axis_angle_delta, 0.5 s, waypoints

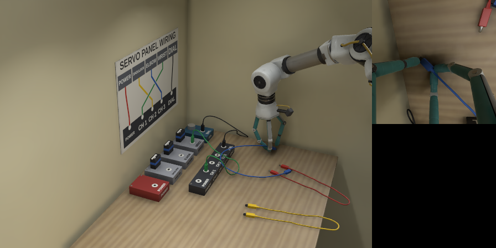R 463 -715 778, -12 -14 -98, 73 66 -18, 21, tips 0 -37 199, 6 3 200, -6 3 200. Base. Camera 459 718 1587, 19 -87 -46, -98 -22 1

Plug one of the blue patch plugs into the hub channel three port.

position: 0.2 0.2 0.3; rotation: -0.57 0.80 -0.16 23.8; gripper: 1.9; thumb: 0.0 0.1 0.0; index: -0.1 0.0 0.0; middle: 0.1 -0.1 -0.1
base: 0.0 0.0 0.0
